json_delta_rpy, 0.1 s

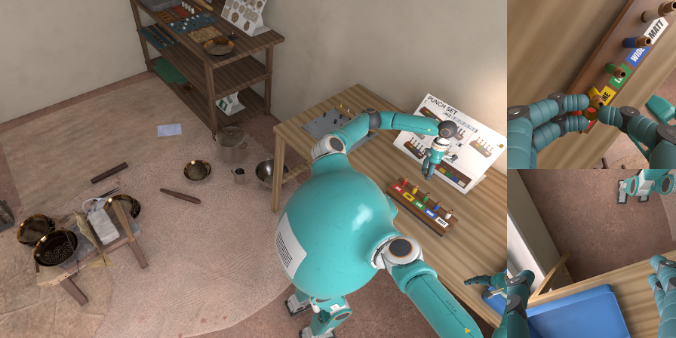R 277 -403 239, 0 0 -100, 0 100 0, 126, tips 0 -75 146, 12 74 147, -12 74 147. L 496 137 153, -12 -17 -98, -62 -76 21, 8, tips 0 14 129, 12 -11 131, -12 -10 131. Base. Camera -531 -545 1306, 22 63 -75, 95 -32 0

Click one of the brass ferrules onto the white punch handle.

{"left": {"position": {"x": 3.2, "y": -22.8, "z": 0.3}, "rotation": {"roll": -1.1, "pitch": 0.2, "yaw": -0.2}, "grip": 0.00}}
